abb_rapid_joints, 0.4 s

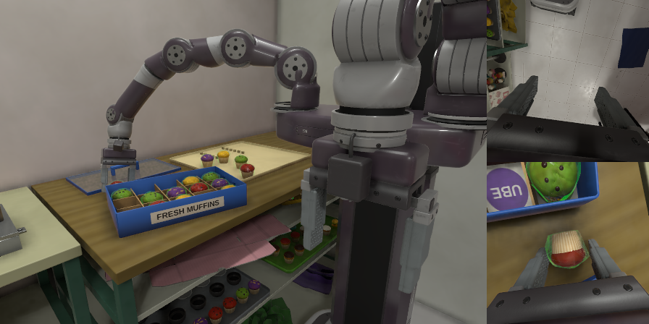R joints 56 71 11 53 21 45 33, 406 -600 27, 22 12 -97, 95 -25 19, 66. L joints -2 30 15 98 0 36 2, 466 174 172, 0 0 -100, 0 100 0, 94. Torso joints 749. Base. Camera 747 283 358, -68 -67 -28, -70 72 -2
T_ROB_R: MoveAbsJ [56.0,70.8,11.1,53.3,21.1,45.3,32.9], vmax, fine, tool0;
T_ROB_R: g_MoveTo 65.8;
T_ROB_L: MoveAbsJ [-1.8,30.4,15.3,98.4,0.0,35.9,1.8], vmax, fine, tool0;
T_ROB_L: g_MoveTo 94.0;
Set_torso [749.4];
Set_base [0.0,0.0,0.0];

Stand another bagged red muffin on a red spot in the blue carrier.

T_ROB_R: MoveAbsJ [56.0,71.0,11.1,53.1,21.1,45.2,33.5], vmax, fine, tool0;
T_ROB_R: g_MoveTo 62.8;
